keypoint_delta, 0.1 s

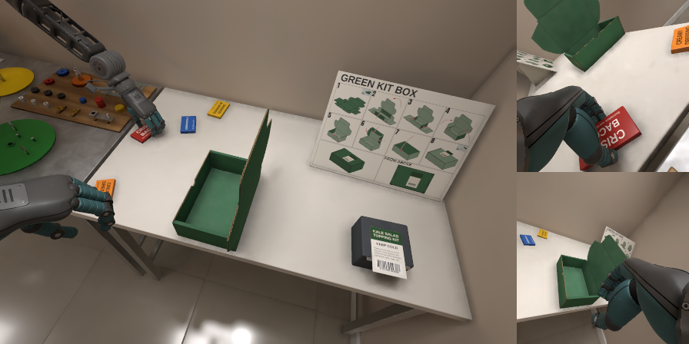R -238 367 174, 14 99 10, 79 -17 59, 30, tips 15 24 125, 21 69 125, 4 70 125, -12 70 121. L -343 641 658, 0 100 0, -85 0 53, 51, tips 15 -11 124, 21 -77 125, 4 -78 125, -13 -78 121. Base. Camera 1455, 5 79 61, 100 -7 0

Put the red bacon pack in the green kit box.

R500500500503499502496501497t500500500i500500501m500500500r500500500 L502464496513500492488500506t500487499i500507499m500503500r500502500
